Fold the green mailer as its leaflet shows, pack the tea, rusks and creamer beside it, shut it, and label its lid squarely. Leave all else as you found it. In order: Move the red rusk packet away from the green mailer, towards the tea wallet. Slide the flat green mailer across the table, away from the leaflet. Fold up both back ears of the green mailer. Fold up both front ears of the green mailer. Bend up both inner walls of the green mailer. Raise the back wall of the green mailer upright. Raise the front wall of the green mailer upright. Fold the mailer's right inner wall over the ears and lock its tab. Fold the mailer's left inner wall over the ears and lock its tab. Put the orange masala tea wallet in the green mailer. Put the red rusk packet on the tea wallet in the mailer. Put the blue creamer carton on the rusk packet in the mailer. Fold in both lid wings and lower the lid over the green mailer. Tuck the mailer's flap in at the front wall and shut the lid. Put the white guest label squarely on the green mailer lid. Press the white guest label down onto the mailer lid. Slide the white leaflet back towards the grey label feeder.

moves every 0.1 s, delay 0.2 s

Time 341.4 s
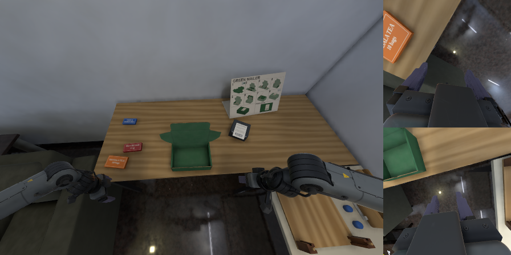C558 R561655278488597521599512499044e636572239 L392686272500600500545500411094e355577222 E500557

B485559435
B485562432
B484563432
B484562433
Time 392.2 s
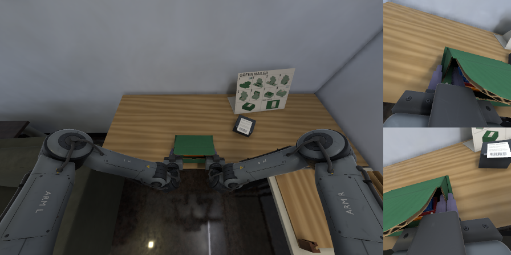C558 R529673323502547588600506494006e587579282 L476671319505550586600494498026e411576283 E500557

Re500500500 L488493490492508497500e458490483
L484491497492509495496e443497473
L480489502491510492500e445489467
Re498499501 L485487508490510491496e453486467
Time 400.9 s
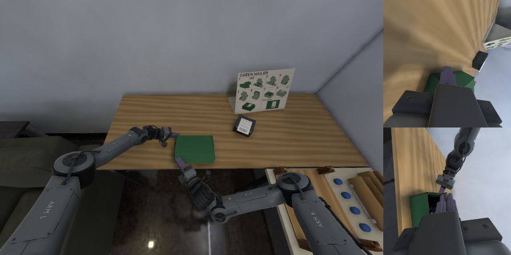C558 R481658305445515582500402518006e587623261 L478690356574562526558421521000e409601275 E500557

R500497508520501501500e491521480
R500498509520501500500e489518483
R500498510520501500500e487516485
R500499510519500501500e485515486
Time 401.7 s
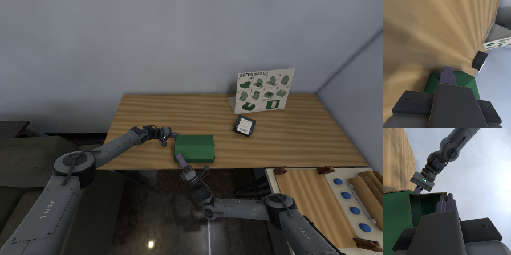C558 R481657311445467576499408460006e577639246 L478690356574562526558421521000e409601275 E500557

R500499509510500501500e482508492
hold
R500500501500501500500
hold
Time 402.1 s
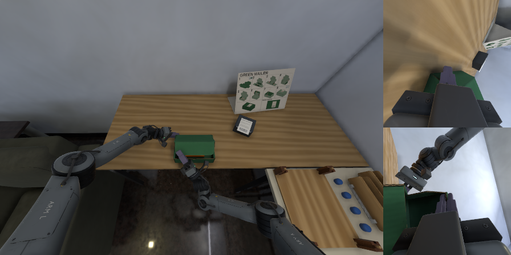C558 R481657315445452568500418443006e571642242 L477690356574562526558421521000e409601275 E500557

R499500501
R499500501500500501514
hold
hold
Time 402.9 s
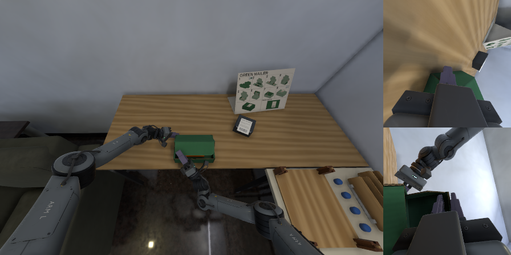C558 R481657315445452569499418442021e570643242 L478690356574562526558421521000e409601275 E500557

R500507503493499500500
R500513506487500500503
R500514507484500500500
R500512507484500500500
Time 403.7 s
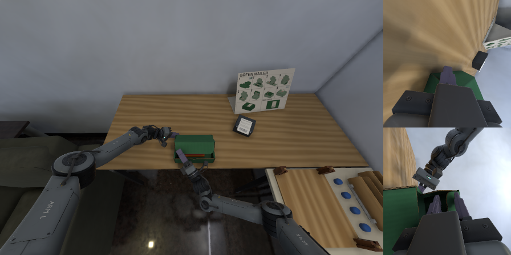C558 R481664319445476580500404472042e579640242 L478690356574562526558421521000e409601275 E500557

R500494491482500499500
R500488486482500500500e522490503
R500483487482500500500e520489505
R500481487481500500500e518489504
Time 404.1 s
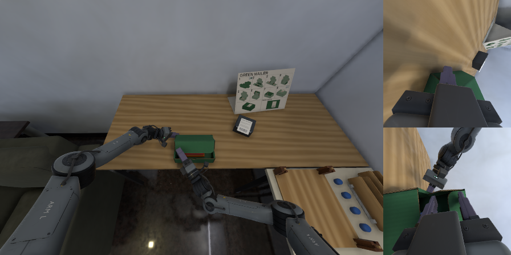C558 R481662316445498584500400498053e588637243 L478690356574562526558421521000e409601275 E500557

R500482475482500500500e516493499
R500486464483500500500e512498494
R500493474490500500500
R499497492
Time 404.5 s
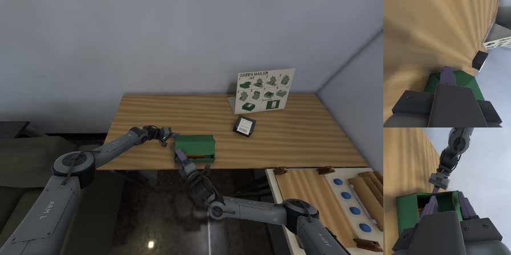C558 R481655307445521581500403525052e595634242 L478690356574562526558421520000e408601275 E500557

hold
hold
R500500500
hold
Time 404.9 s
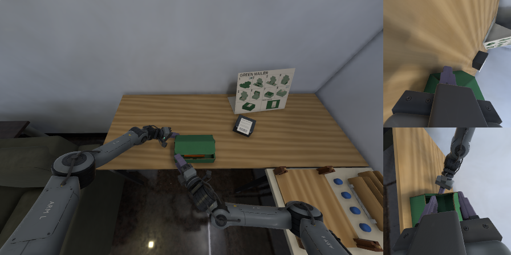C558 R481653303445526580500405531052e595634242 L478690356574562526558421520000e408601275 E500557

R501488502497499500500
R502466505493499500500
R503457511491499501500
R501464516490498500500e513474523
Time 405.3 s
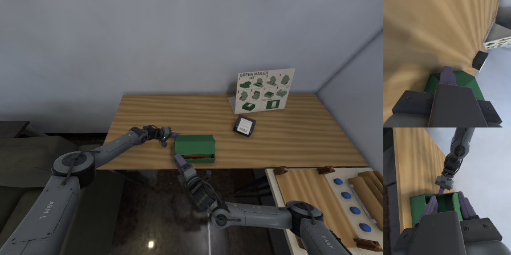C558 R481649303445528578500406534052e597632244 L477690356574562526558421521000e408601275 E500557

R501479520488499500500e510473524
R501501525486500500500e502484517
R501522523484500499500e495496509
R501535512484499499500
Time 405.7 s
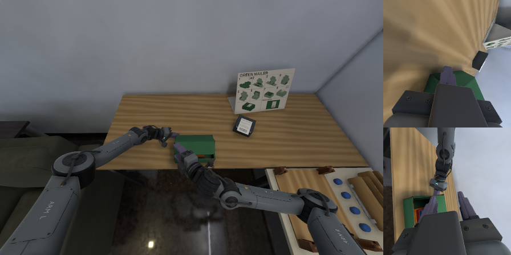C558 R482636311444540572500413549052e601622253 L478690356574562526558421520000e408601275 E500557

R500537504485499500500
R500535503486500500500
R500529506487500499500
R500524508488500499500
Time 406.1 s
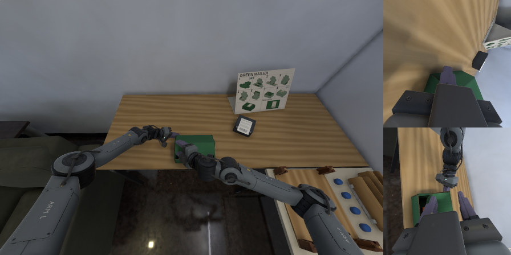C558 R482651316443556560500427568052e597625254 L478690356574562526558421520000e408601275 E500557

R500520508489500500500
R500516508490500500500
R500514508492500499500
R500515504496500499500
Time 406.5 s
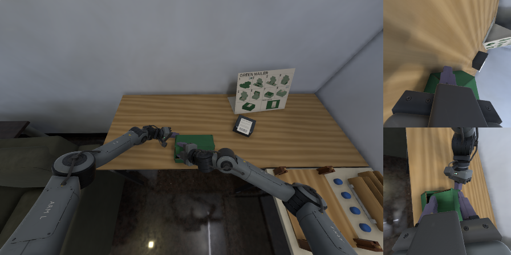C558 R482661319444566549500440580053e592625256 L478690356574562526558421521000e409601275 E500557

R500516500500500500500
R499517496505500500500
R500514496507500500500
R500508497505500500500
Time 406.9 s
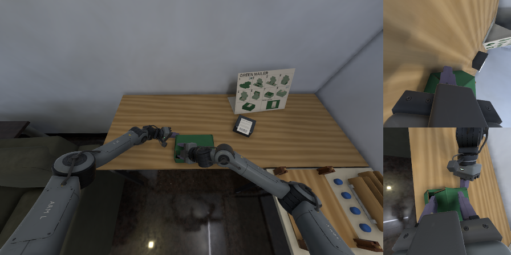C558 R482668320444569545499445583053e591627255 L478690356574562526558421521000e409601275 E500557

hold
hold
R500500499497500500519
R500500497493500500500
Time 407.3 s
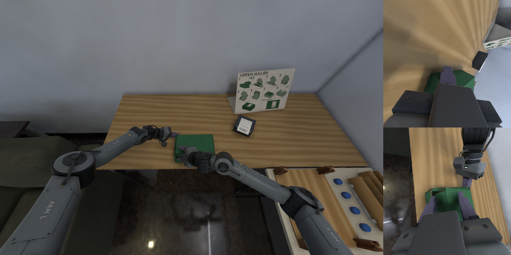C558 R482671318444567549499441580053e593628253 L477690356574562526558421521000e409601275 E500557

R499500496492500500500
R499502495492500500500
R500510493493500499500
R500515493495500500500
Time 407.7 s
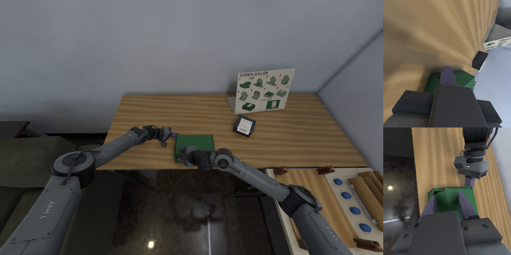C558 R482671317444571542499449586060e590627255 L478690356574562526558421521000e409601275 E500557

R500518494495500500500
R500519496495500500500
R500515498496499500500
R500510499
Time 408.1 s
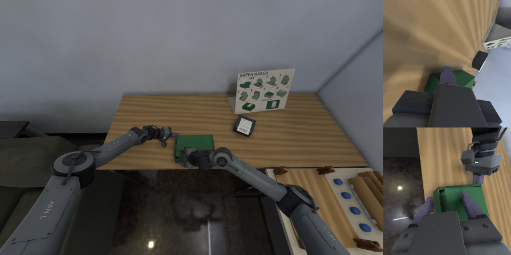C558 R482677314444575536500457590072e589629254 L478690356574562526558421520000e408601275 E500557

R500505499499500499500
R500498499
R500477500e502492509
R500459501e502487514
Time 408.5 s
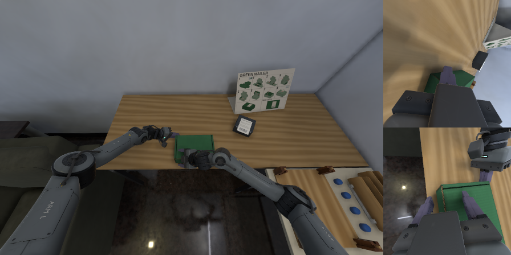C558 R482681314444576533499459591072e588629254 L478690356574562526558421520000e409601275 E500557

R500469502
R500489500
hold
hold
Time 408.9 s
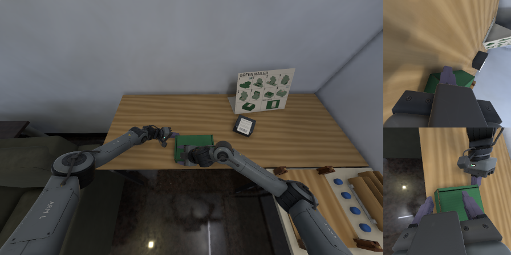C558 R482668314444576533499459591072e589625258 L478690356574562526558421520000e408601275 E500557

R516499506505505497495 L493491501504506503500
R531498511510510494492 L486482502507511507500
R537498511511511493500 L484478502508513508500
R537498511511511493489 L485480501508513508500
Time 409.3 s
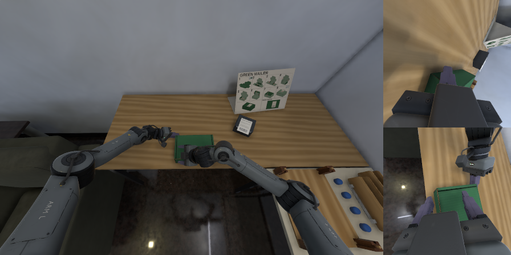C558 R487668316449576540502455589072e593625255 L475687356574563524562423513000e406596277 E500557

R537499511511511493500 L486482500508513509500
R536498512512512493497 L489483497508513508500
R537497511512512493500 L491485495508513508500
R537497510512511493497 L493487493508513509500
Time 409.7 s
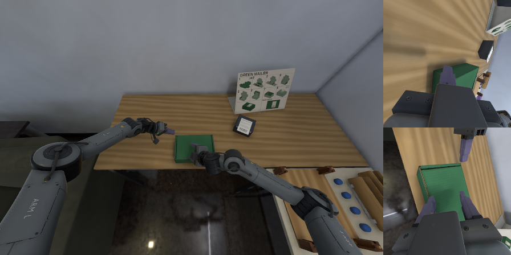C558 R504667321465572560511439579058e603623250 L469678356569570519572431491000e403586278 E500557

R537497511512511493500e519478504 L495489491508513508500
R537496511511512493497e514473512 L496490491508513508500
R537496511511512493500e508471519 L495490491508513508500e496484500
R538496511512512493497e500471525 L495490491508513508500e494487498
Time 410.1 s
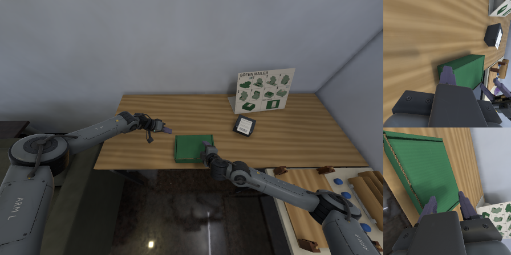C558 R520666325485563577516425564052e612615251 L466673353563576515576443468000e401576279 E500557

R538496510512512493500 L495490491508512509500e493488498
R537496509512512493497 L496489491508513509500e495487498
R538496510512512493500 L496490491507513508500e496487499
R535496509511511493500 L496490492507512507500e495488498
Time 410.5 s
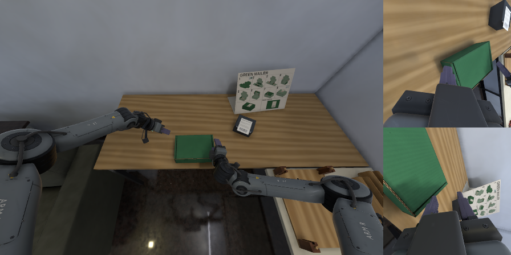C558 R537665329506549587517413547046e608601264 L464668349555582513574459446000e398570278 E500557

R521497506507507496500e472493520 L497494494504507505500e496494498
R505498503e493513498 L499498498
Re503519490 L501501499500500500500
Re504517490 L501501500
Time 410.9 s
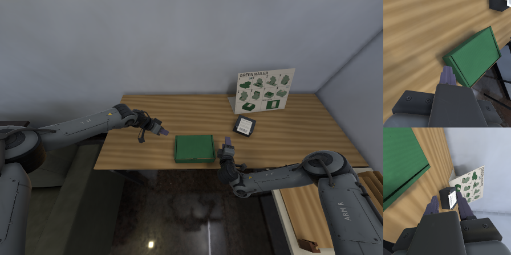C558 R549663332520536591515407534046e599598271 L462665346550586513568470433000e397567277 E500557

Re506518488
Re508521484
Re508522481
Re507521481
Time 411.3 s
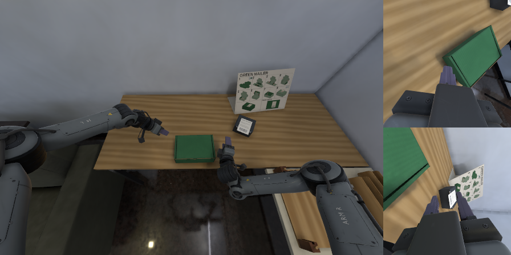C558 R549663332520536591515407534046e602606266 L463665346550586513568470433000e397567277 E500557

Re505520482
Re504520481
Re504520480
Re502519480
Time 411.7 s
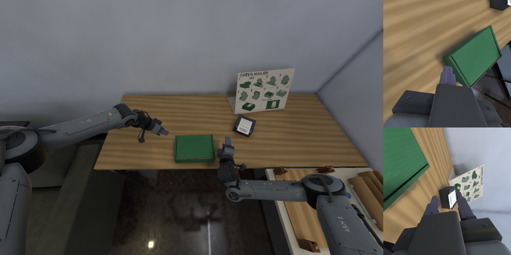C558 R549663332521536591515407534046e604615257 L463665346550586513568470433000e397567277 E500557

Re501519480
Re500519480 L500500500
Re498518480
Re497518479
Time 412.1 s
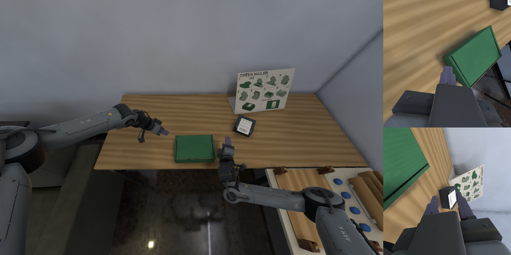C558 R549663332521536591515407534046e605624248 L463665346550586513568470433000e397567277 E500557

Re496518479
Re494518479
Re492517478
Re491517478
